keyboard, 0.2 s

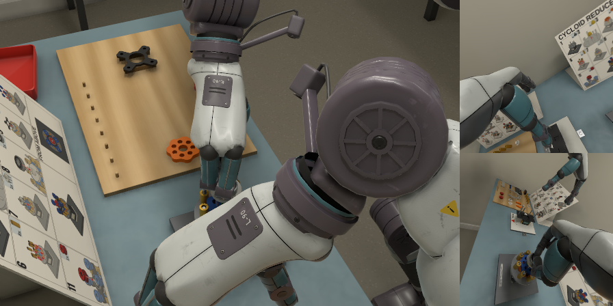R -3 604 530, -1 100 -8, -12 -8 -99, 0, tips 24 46 133, 28 68 136, 9 56 79. L -11 491 268, 0 100 0, 93 0 37, 119, tips 22 14 152, 30 -130 154, 6 -130 154. Camera 1538, 1 72 70, 100 -1 0

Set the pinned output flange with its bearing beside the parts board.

R> r13
